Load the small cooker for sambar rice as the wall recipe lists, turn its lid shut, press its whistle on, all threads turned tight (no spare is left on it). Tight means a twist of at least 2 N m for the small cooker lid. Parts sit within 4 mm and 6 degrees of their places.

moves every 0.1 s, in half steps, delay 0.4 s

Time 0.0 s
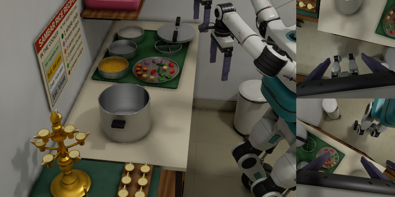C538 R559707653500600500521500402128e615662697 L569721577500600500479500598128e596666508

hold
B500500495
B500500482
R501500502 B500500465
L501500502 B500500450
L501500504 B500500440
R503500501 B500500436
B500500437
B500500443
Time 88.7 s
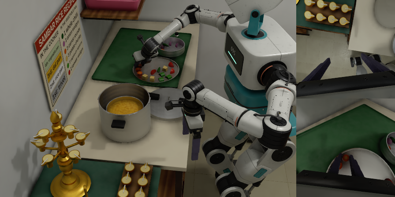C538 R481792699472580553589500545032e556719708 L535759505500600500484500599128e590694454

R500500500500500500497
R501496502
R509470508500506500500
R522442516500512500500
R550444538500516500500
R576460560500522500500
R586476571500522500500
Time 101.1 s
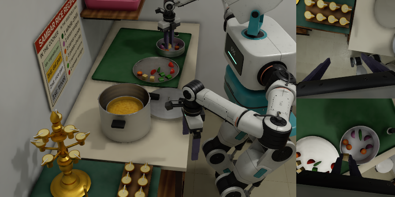C538 R525779728500600499581501559023e594684720 L535759505500600500484500599128e590694454

R502546512502504499507
R500526500
hold
hold
hold
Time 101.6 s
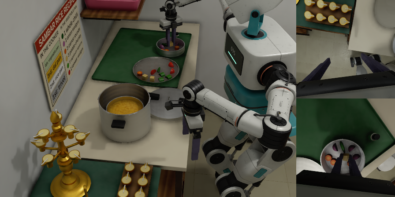C538 R529789747500600499590500544023e592689721 L535759505500600500484500599128e590694454

hold
R499468498500500500509
R496438489
R487440454500498500500
R477462417500494500500e510484497
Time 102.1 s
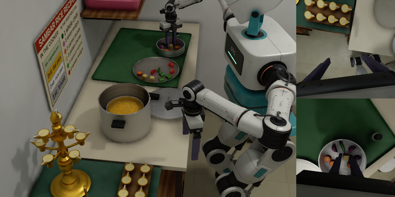C538 R529791747500600500590500544030e591690721 L535759505500600500484500599128e590694454

R473482397500494500500e504496499
R475496390
R476502388498496501500
R476504388
R477504390497498499500
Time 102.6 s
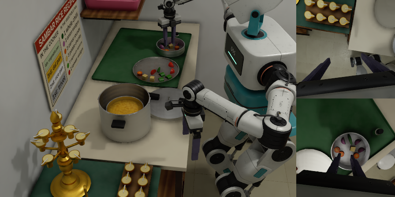C538 R525780734500600501588500547039e594685720 L535759505500600500484500599128e590694454

R477504390497496499500
R479506389500496500500
R479508389500496500500
R481516395498494501500
R481524409498492501500e450592481
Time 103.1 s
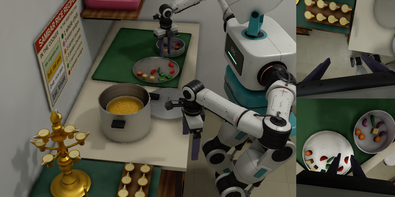C538 R519780703500600500587500550039e589690721 L535759505500600500484500599128e590694454

R488520445
R495510478
R501504496
hold
hold
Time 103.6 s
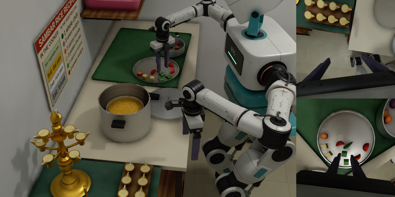C538 R514784676500600500584500555039e576715719 L535759505500600500484500599128e590694454

hold
R497518505500500500497
R494536508
R496540506
R499532503
R500518500500500500497
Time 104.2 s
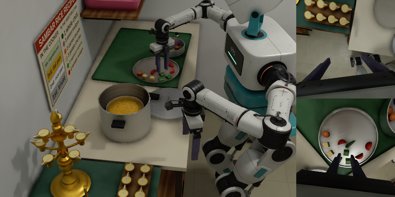C538 R513785674500600500584500554039e575717718 L535759505500600500484500599128e590694454

R500506500500500500497
R500500500500500500497
R500498500500500500497
R500498500500500500497
R500500500500500500497
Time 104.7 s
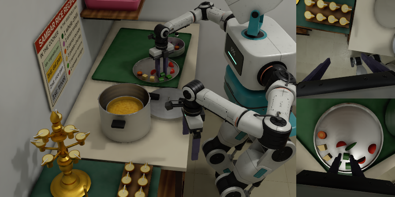C538 R513793676500600500584500554035e575720718 L535759505500600500484500599128e590694454

R500500500500500500497
R502500499500500500497
R502500499500500500497
R501496502500500500497
R502468514500498500500
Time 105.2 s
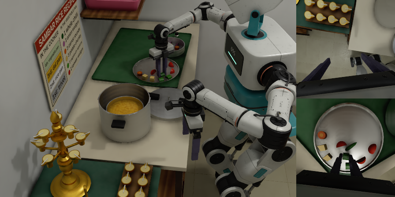C538 R513793676500600500584500554027e575720718 L535759505500600500484500599128e590694454

R509440533500496500497
R525444563500492500500
R538462593500490500497
R545478607500490500500
R550488610500490500500
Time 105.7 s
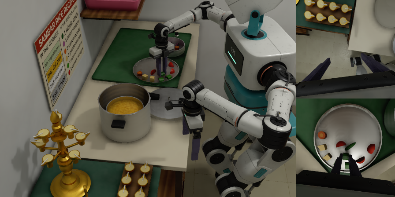C538 R513790677500600500584500555024e575718718 L535759505500600500484500599128e590694454

R550490610500490500500
R550490610500490500500
R552494609500488500500e545464490
R554502602500484500500e538482494
R550526583502482499500
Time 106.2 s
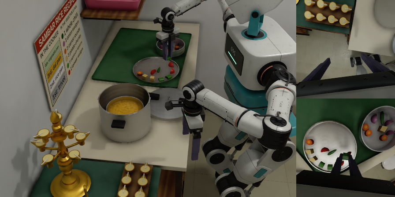C538 R523781701500600500578500562024e591686720 L535759505500600500484500599128e590694454

R542548560502484499500
R525556532502490499500
R507548510502496499508
R502528499
hold
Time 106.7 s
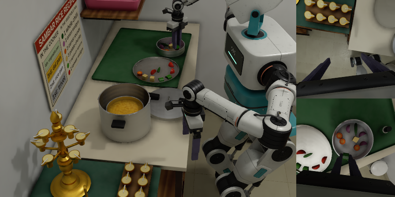C538 R537782729499600499570501571024e602676718 L535759505500600500484500599128e590694454

R500500500
hold
hold
hold
hold
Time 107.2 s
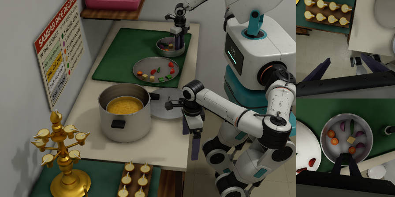C538 R541792734500600500567500575024e600680719 L535759505500600500484500599128e590694454

R496466499500502500507
R487438494500504500500
R476442457500514500500
R465466417499524498500
R459486398499526498500e478508503
R457498394500524500500e471524509
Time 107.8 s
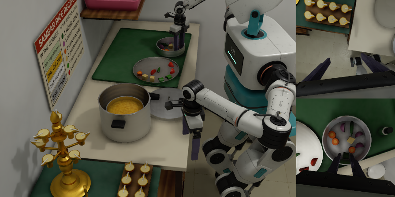C538 R540786734500600500568500574039e600678719 L535759505500600500485500599128e590694454

R457502392498522501500
R457504392498520501500
R457504392500520500500
R454502391498520501500
R455502393498522501500
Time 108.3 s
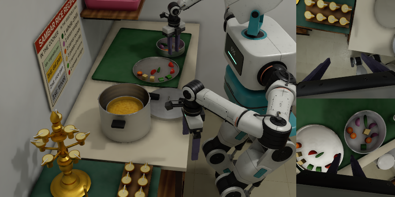C538 R530780709500600501581499558039e597678718 L535759505500600500484500599128e590694454

R457506394500524500500
R459516398500526500500e422650460
R464522409500528500500e427608450
R479518442500520500500
R493512479
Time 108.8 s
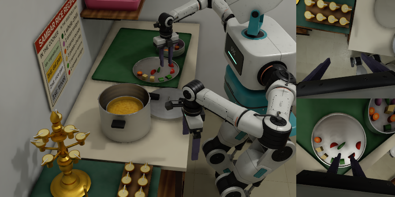C538 R518781679500600500591500541039e582704721 L535759505500600500484500599128e590694454

R499506498
hold
hold
hold
R501522502501500502497
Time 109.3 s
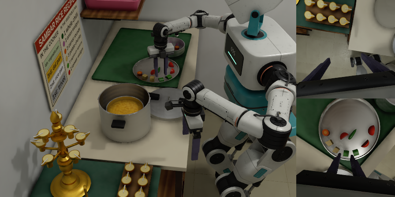C538 R511785663500600500597500526039e567729712 L535759505500600500484500599128e590694454

R501542502
R499540503
R498526501
R501514502500498500497
hold
R500500500500500500497
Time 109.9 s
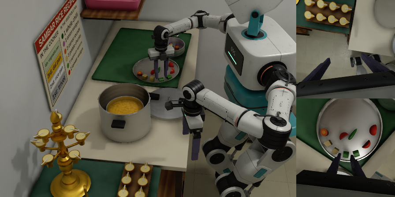C538 R512790664500600500597500526039e568730712 L535759505500600500484500599128e590694454

hold
R500498500500500500497
hold
R500500500500500500497
hold
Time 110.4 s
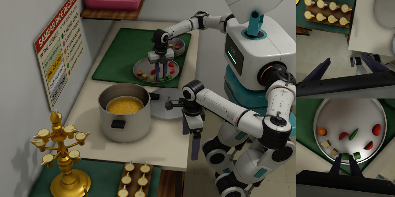C538 R511793664500600500596500526030e569731712 L535759505500600500484500599128e590694454

R500496500500500500497
R500474500
R499448503500500500497
R502440514
R508444531500500500497
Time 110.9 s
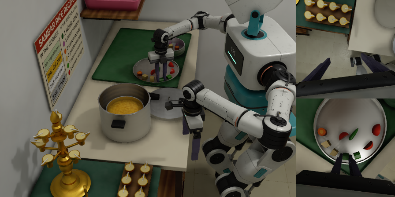C538 R511793664500600500596500526025e569731712 L535759505500600500484500599128e590694454

R519466565
R527486596
R530494612
R530496612
R532496612
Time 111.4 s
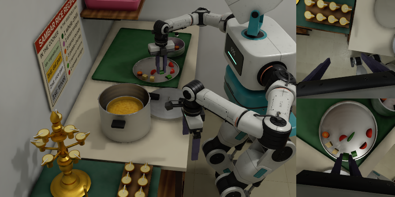C538 R512781667500600500596500526024e570725714 L535759505500600500484500599128e590694454

R532494614
R532494614
R534496611
R533502603
R528512588
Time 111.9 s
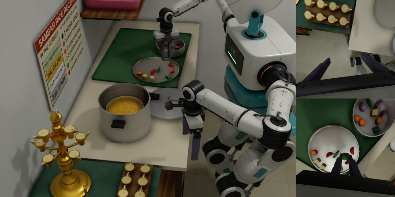C538 R520779696500600500596500527024e588688720 L535759505500600500484500599128e590694454

R516534549
R505554515
R500558500
R499548498500500500508
R502528499
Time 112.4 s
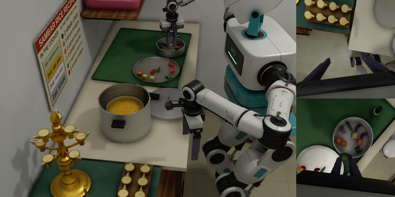C538 R529779725499600500596501526024e596677718 L535759505500600500484500599128e590694454

hold
hold
hold
hold
hold
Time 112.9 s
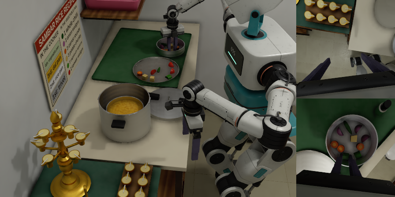C538 R530792727500600500596500526024e592683720 L535759505500600500484500599128e590694454

hold
hold
hold
R499474503e510492499
R499446504e518482496
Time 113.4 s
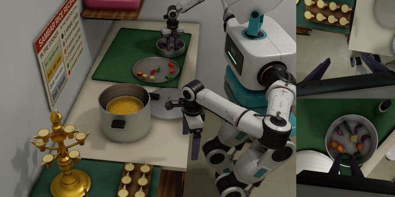C538 R530792727500600500596500526032e592683720 L535759505500600500484500599128e590694454

R499436504
R497442499500500500503
R493468466499492498500
R492496429499486498500
R489512409500484500500
R486518406500484500500
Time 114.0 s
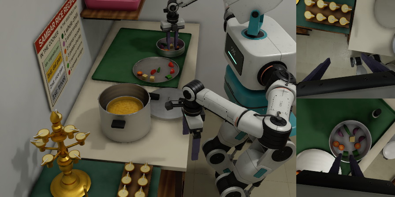C538 R529781728499600500596501526032e595679719 L535759505500600500484500599128e590694454

R486526410500484500500
R489530421498486501500
R493522452498490501500
R496512482
hold
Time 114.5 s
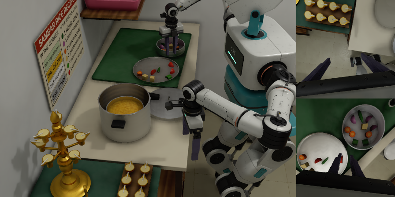C538 R527781707500600501592500539035e594679719 L535759505500600500484500599128e590694454

hold
hold
R503522501500500500497
R502542499500498500500
R502540499
R500526500500500500497
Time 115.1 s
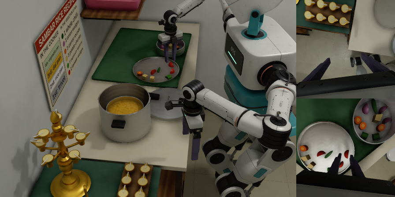C538 R525785698500600500590500544035e590685720 L535759505500600500484500599128e590694454

R500512500500500500500
R501504502500500500497
hold
R500500500500500500497
hold
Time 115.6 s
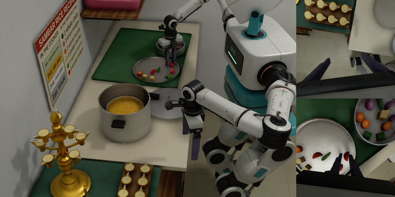C538 R526793698500600500589500545029e588689721 L535759505500600500484500599128e590694454

R500500500500500500497
hold
R500500500500500500497
R500494500500498500500
R498470507500492500497
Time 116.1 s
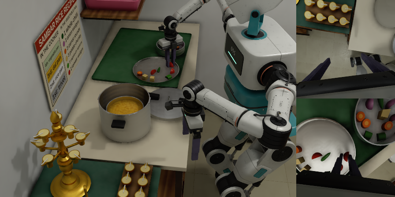C538 R526793699500600500589500545023e587689721 L535759505500600500484500599128e590694454

R495446518500482500497
R491446539500464500497
R487456559500450500500
R485470576500444500500
R482480588500440500500
